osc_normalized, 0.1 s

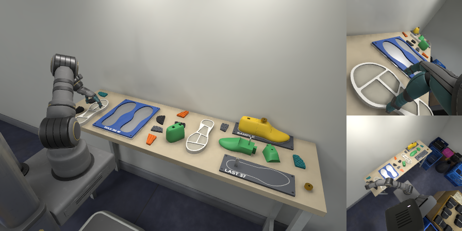R 447 265 57, 16 1 -99, 6 -100 0, 81, tips 13 -9 104, 18 86 105, 3 88 105. Base. Camera -259 -559 662, 75 35 -57, 43 -90 1

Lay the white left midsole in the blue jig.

[-0.018, 0.004, -0.015, -0.001, 0.030, 0.001, -1.00, 0.000, 0.000, 0.000, 0.000, 0.000, 0.000, 0.000, 0.000, 0.000, 0.000, 0.000, 0.000]
